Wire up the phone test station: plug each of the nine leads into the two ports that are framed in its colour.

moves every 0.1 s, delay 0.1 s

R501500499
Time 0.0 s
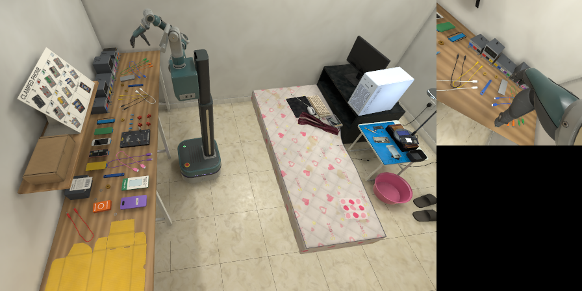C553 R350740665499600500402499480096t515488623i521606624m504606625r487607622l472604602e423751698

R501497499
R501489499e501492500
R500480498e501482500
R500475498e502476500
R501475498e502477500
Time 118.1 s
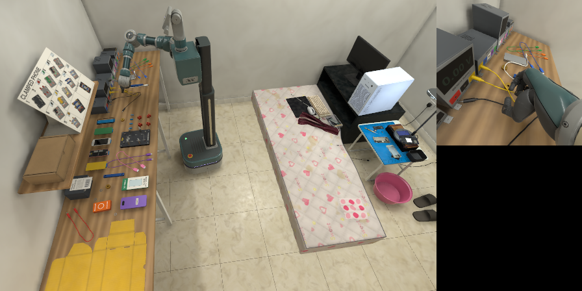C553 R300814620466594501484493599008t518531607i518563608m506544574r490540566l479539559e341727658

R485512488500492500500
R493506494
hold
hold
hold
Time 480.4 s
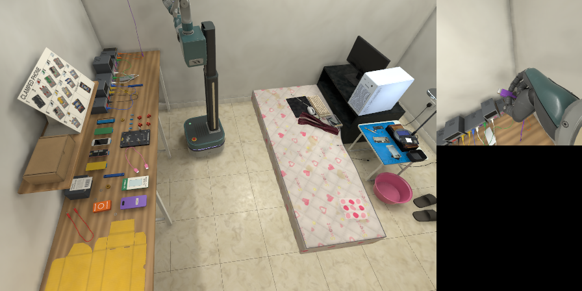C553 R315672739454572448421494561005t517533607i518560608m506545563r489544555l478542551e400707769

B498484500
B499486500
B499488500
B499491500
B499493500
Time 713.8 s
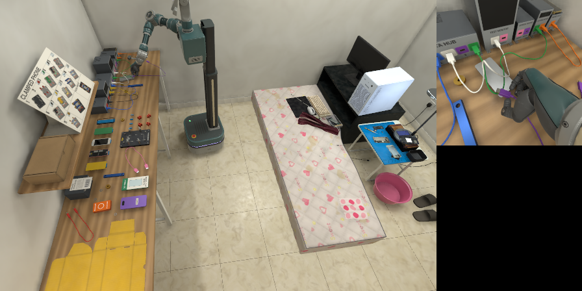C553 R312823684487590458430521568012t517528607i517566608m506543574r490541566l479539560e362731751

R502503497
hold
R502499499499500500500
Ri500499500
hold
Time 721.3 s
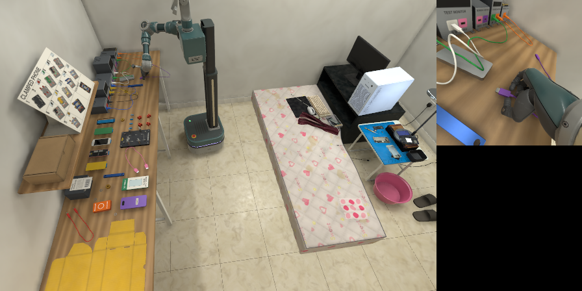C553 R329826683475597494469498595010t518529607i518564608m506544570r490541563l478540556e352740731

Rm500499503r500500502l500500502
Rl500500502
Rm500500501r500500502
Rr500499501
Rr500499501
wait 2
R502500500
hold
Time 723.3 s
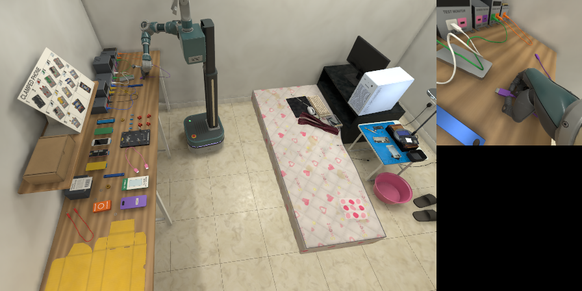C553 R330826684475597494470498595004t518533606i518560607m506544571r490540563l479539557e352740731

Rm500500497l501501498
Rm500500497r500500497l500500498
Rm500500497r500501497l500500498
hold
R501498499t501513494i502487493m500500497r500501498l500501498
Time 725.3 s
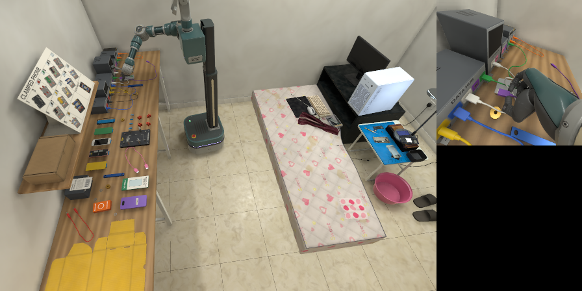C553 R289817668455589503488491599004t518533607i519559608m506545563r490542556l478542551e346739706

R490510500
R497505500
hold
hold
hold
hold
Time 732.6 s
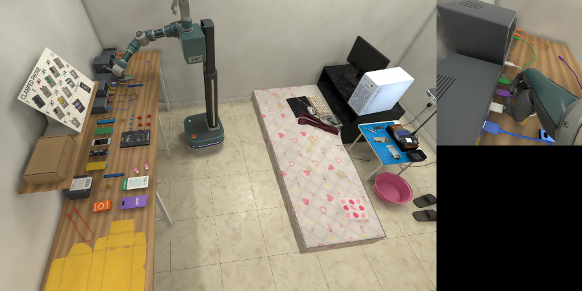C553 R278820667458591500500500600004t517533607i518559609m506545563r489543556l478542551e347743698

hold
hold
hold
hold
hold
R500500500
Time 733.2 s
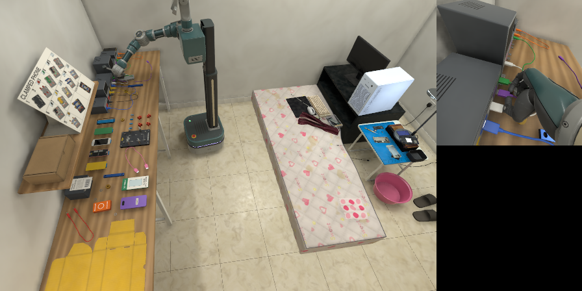C553 R278820667458591500500500600004t517533607i518559609m506545563r489543556l478542551e347743698

R499500500
hold
R499499499500501501500
hold
hold
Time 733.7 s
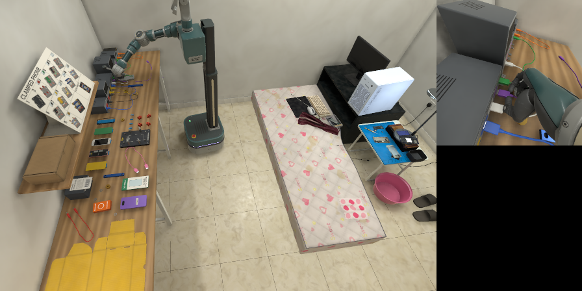C553 R278820667458591500501500600004t516533607i518559609m506545563r489543556l478542551e347743697

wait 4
Rt504525484i505477483m500500501r500500501
Rt505528480i506474479
R498500499500502500500t505529479i506473478
R496500499500504500500
R493499499500505500500m500500499r500500499
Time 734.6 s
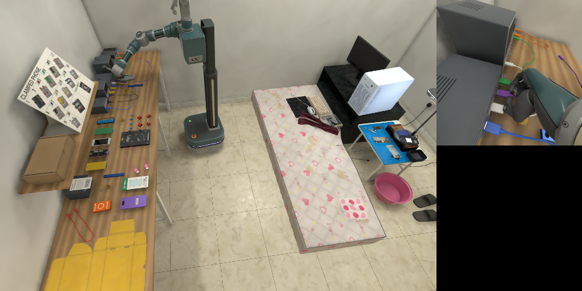C553 R277820667458591501503500600004t516534607i518560609m506545563r490543556l478542551e347744695

R492499499500505500500
R492499500
hold
hold
hold
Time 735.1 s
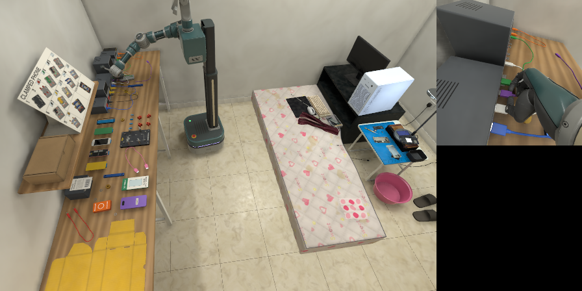C553 R276820666458591503508500600003t512535606i518561609m506545562r490543556l478542551e348745692

hold
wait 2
R499499500t505515492i503483490
R501499499t501500500i500499500
R501499499500501500500t500499500i500501500
R502499499500500500500t500498500i500502500
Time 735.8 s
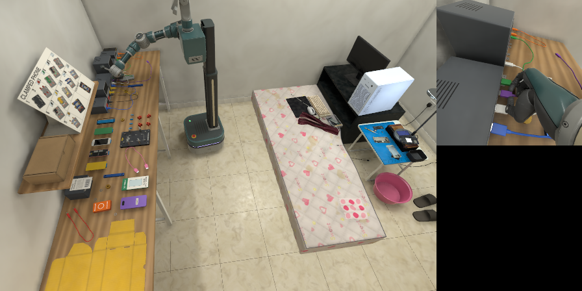C553 R276820666458591504508500600003t512535606i518561610m506545562r490543556l478542551e347745692

R503499500501497499500t500497500i500503500
R506500501502493498500t500496501i500503500
R508500501503490497500t500496501i500503500
R509500502504489496500m500500501r500500501
R508499502504490497500t503500500i500500499m500499505r500499502l500499501
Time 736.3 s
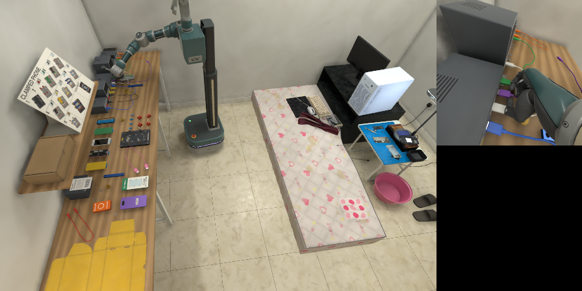C553 R278820667462592502496496600011t512530607i518565610m506545563r490543556l478542551e347743697

R507499502503491497500t504500500m500498507r500498506l501498505
Rt504501500i500499499m500498508r500499504l500498504
Rt503500500i500499499m500500506l501499506
Rm500501504r500498504
Rm500501503l501500504
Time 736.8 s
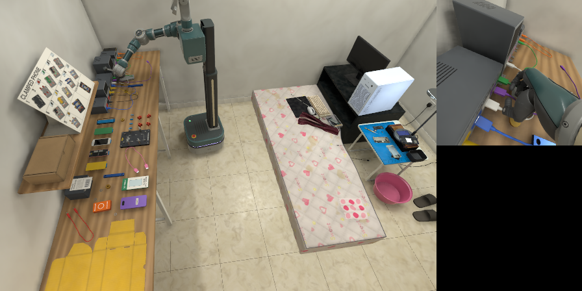C553 R280820667464593501487494599009t517530607i518564608m506543572r490541561l478539557e346742700

hold
Rr500500502
Rt500503500i500497500r500501502
R500501499499500496500t501502499i500497499r500501501
R500503499497500493500t501507497i501493497m500500497r500501498l500500498
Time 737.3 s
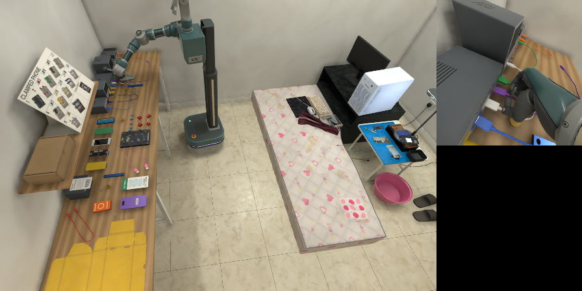C553 R280820667466594501488495599007t517532606i518562608m506544574r490540566l479540560e346742699

R500502499497500494500t500503500i500496500m499500500r500501500l500499500
Ri500496501m500500501r500500501
Rt500501501i500497501
Rt500502500i501495500
Rt500503500i501495500
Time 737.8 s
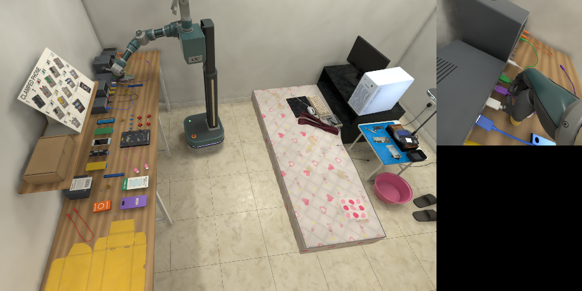C553 R279821667471596498487498599000t518535606i519556608m507543574r490540566l478539559e347742699

Rt500504500i501495500
Rt500500499i500499499
Rt501506496i501493495m500500498r500500498l500501499
Rt502513492i503487491m500500497r500500497l501500497
Rt501512494i502488493m500500497l501501497
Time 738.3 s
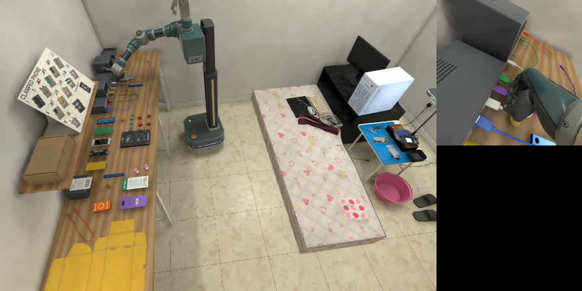C553 R279821667471596498488498599000t518537606i519553607m507544573r490540565l478539558e347742699

Rt501507497i502493497m500500497r500500497
Rm500500497r500500497l501501497
Rt501509495i501491494m500500497
Rt500511495i499489493m500500497r500500497
Rt501513493i501487491m500500497r500501497l500500498
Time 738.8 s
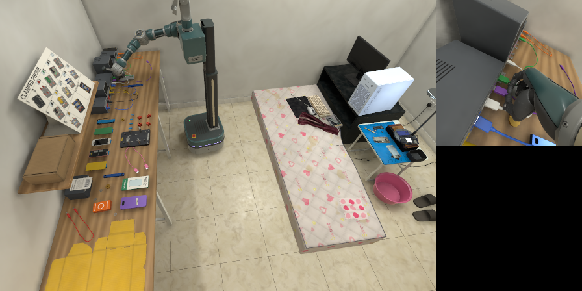C553 R280821667471596498488498599000t517538606i519552608m507544568r490540560l479540554e347742699

R499499499500501500500t501509496i502491495m500500497l500500498
R496499500500502500500t501510495i501489493m500500497r500501497l500500498
R494499499501503500500t502508496i502491495m500500497l500501498
R493498498501503501500t502510495i502489494m500501498r500501498
R491498497500503501500t503512494i502488492m500501498
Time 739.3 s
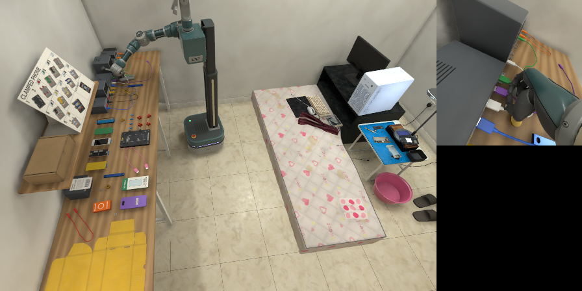C553 R279821667472596500491497600000t516538606i519553608m507544564r490541557l479541551e347743696

R490498498500503501500t503513492i503486491r499502499l500501500
R493499498500502500500t503515491i503485489
R494498499t504516490i504484489
hold
hold
hold
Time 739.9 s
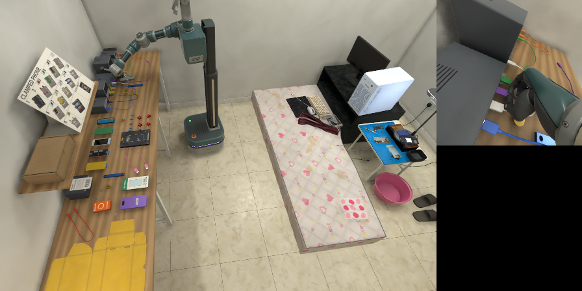C553 R278821667472596501494497600000t516538606i519553608m507545562r490543556l478542551e347744694

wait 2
R496498499t504515491i504485490m500500501r500500501
R498499499t503508495i502493494m500500504r500498503l501499503
R499499499t502500499i500503499m500499509r500499505l501497505
R500499499t502497500i499506499m500500506r500499505l500498504
Rt501496501i498506500m499500506r500499504
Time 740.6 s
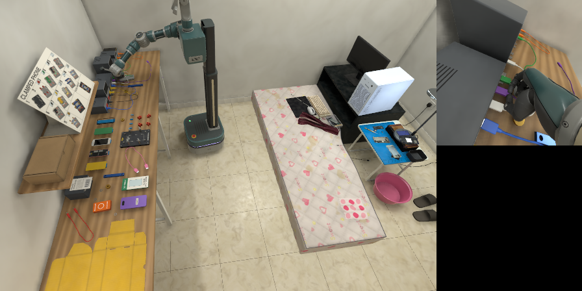C553 R278821667471596501494498600000t517538605i519556607m507544570r490541561l479539555e347744694

Rt501495501i498505500m499500505r500500502l500500502
Ri499504501m500499504r500500502
Rt502496502i499502501m500500502r500500502l501500502
R501499499t503493502i499505501r500500502
R501497499t503487501i499510500r500500502l500500502
R502494500t503487501i498510500l500500502
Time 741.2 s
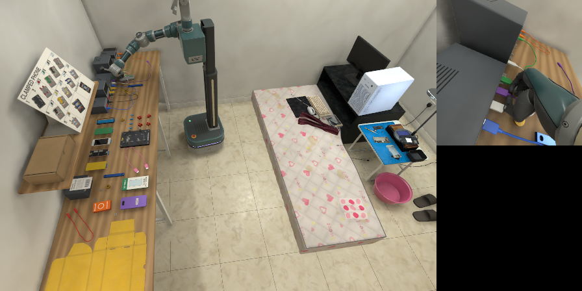C553 R278821667471596501494497600005t517533606i518561608m506544574r490541565l479539558e347743695

R506489500501500500500i499505500r500499501
R510484500t500498501i500499500
R514480498502500501500t498504500
R516480495502499502500
R514487485502498503500t499504499i500499500
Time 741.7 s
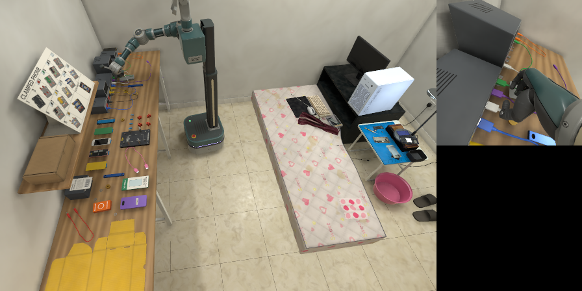C553 R282813666470595503494495600016t517525607i517567608m506544574r490540566l478539560e346738699

R510495476501497505500
R504503468502496506500t500501500
R500508467502496506500
R498509473502497505500
R499506482501498504500
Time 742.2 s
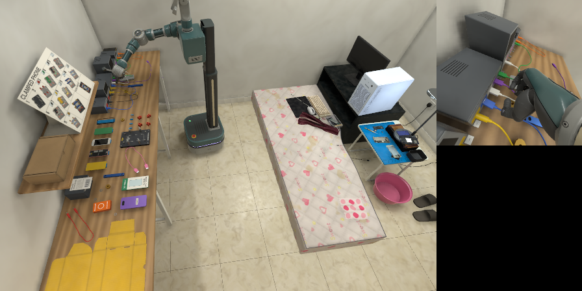C553 R283814652461592503488491599014t517527606i517567608m506544574r490540566l478539560e347740688

R500501492
R501500497
hold
hold
hold
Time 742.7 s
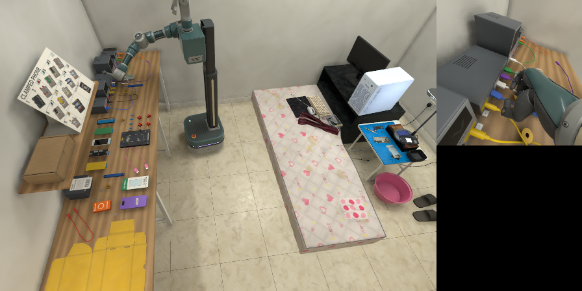C553 R282815650459591503488491599014t517527606i517567608m506544574r490540566l478539560e348741686

R501499500
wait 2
R501500499t500501499i500498499
R500502497499500500500t500500499i500499500
R499503497t500499500
R499502497499500500500
Rt500500501
hold
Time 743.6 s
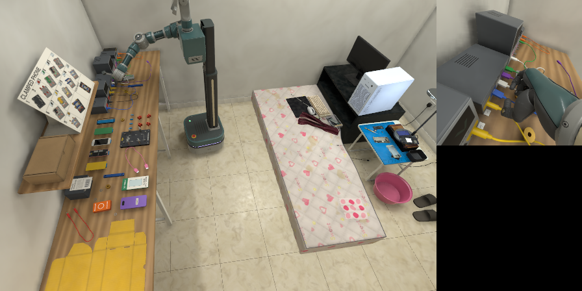C553 R282816649460591502488492599014t517527606i517567608m506544574r490540566l478539560e348742685

hold
hold
R500502499498500497500t500502499i500498499
R499506499497500493500t501506498i501494498m500500498r500500498l501500498
R499509499497500490500t500504500i500496500m500499500r500500501l501500500
R499510499498500490500t500504499i500497499m500500499r500500499l500500499
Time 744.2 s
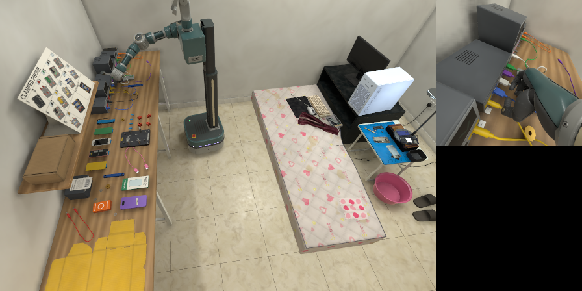C553 R281818649467595499487496599007t518532606i518563607m506544573r490540565l479539559e348743684

R500509499499500493500t500498501i500500501m500500501r500500501l500500501
R501508500t500499500i500498500
Rt501505498i501493498m500500499r500500499l500500499
Rt501512495i502487494m500500497r500500497l501500497
Rt502514494i503486493
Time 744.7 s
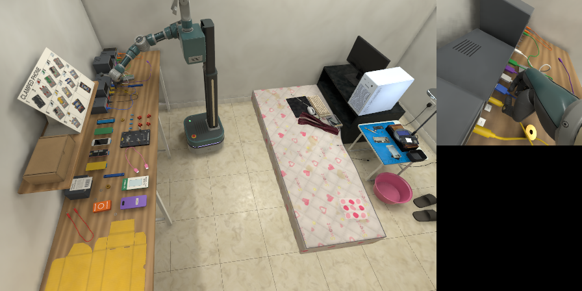C553 R281821649474596498487499599000t518537604i519556605m506543572r490540564l479539558e349745681

R501500499t499497503i499503503m500500502r500500502l500500501
Rt500498502i500500502r500500502l500500502
Rt500498502i498501502m500500501r500501501l500500501
Rt500502499i499497500m500500498r500501498l500500498
Rt500504498i500496499m500500497r500500497
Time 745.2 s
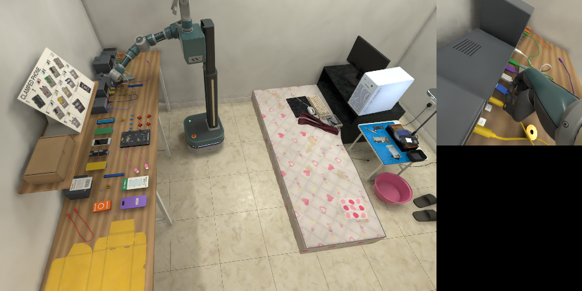C553 R281821649473596498487498599000t518538605i519553605m506543572r490541564l478539558e350745681

Rt500504498i500496499m500500497r500500497l500501498
Rt501504499i501496499m500500497r500501498l501501498
Rr500501499
Rt500501500i500501500m500500501l501500500
R501499500t500495501i499507502m500500502r500500502l500499502
Rt499490503i498512502m500500505r500499504l500498503
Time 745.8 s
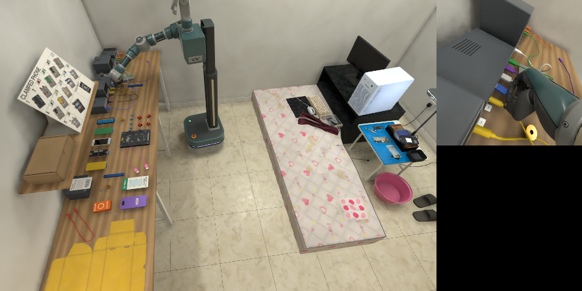C553 R281822649473596498487498599000t518539604i520553605m506543570r490541562l479540556e350745681

Rt500490504i498511503
Rt500493503i498509502l500500502
Rt500495501i499503501r500500501
Rt501495500
hold
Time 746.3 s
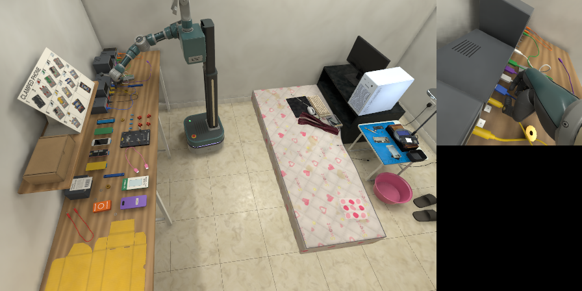C553 R281821649473596498487498599008t517531606i518564608m506543574r490540566l479539559e349745681

hold
R501501498500500501500
R501500500501500503500
R502500501502500505500t501496502
R502499502503500506500
R502499502503500506500i500500499
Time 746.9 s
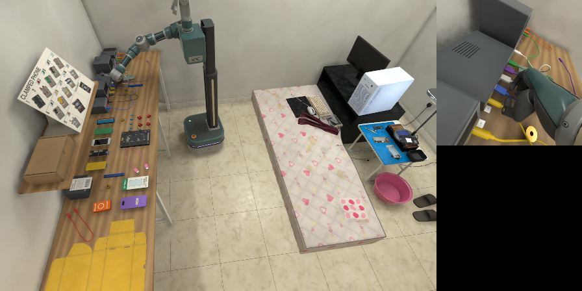C553 R281821650469595499487497599010t517529606i518564608m506543574r490540566l479539559e349745683

R501499501502500504500
Rt501499501
R501499500t501500500
Rt501501500
Rt501502500i500500501
hold
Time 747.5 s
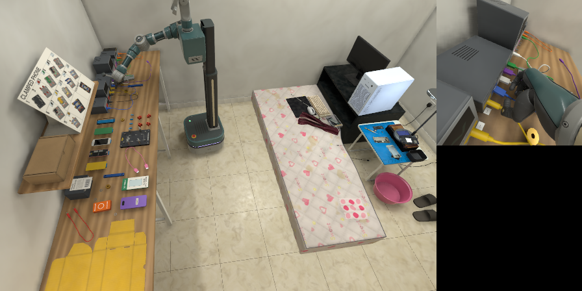C553 R281821650465594501487494599011t518528607i518564608m506543574r490540566l479539559e349745683

Rt500503500i500498501
R501501499499501498500t500502499i500498499
R501502498498501495500t500507497i501493497m500500498r500500498l500500498
R501502498498500494500t501512494i502489494m500500497r500500497l501500497
R501502498498500494500t502516492i503486492m500500497
Rt501512494i502490495m500500497r500500497l501501497
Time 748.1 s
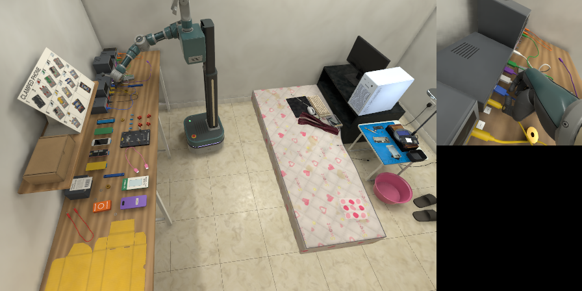C553 R281822650471596499487497599000t518537603i519555604m506543571r490540563l479539557e349745682

Rt499492504i498508505m500500502r500500502l500500502
R501500499t499489505m500500504r500500502l500500502
Rt499497505i499500505r500500504l500500504
Rt500500503i500497502l500500502
Ri501495500
